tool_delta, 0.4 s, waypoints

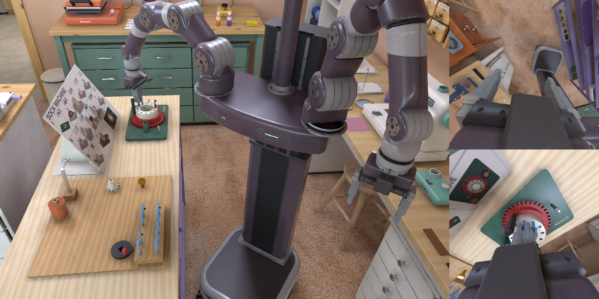R -368 801 1372, 0 100 1, 41 -1 91, 4. L 358 583 546, 0 100 0, -85 0 53, 94. Base. Camera 1738, 2 62 79, 100 -3 0

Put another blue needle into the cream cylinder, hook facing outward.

R501500500500500500515 L500500500500500500500 B500500500
